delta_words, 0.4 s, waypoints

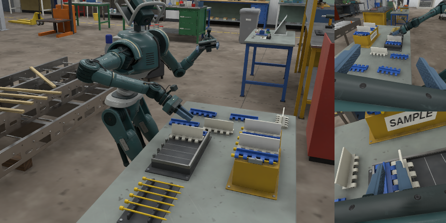R 111 579 1364, 81 51 -29, -34 0 -94, 23. L 248 390 1982, -16 11 -98, -96 22 18, 110. Base. Camera 709, 1 37 93, 100 -2 0

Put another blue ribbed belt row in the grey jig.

R right 88 up 2 away 49 ccw 1 L right 0
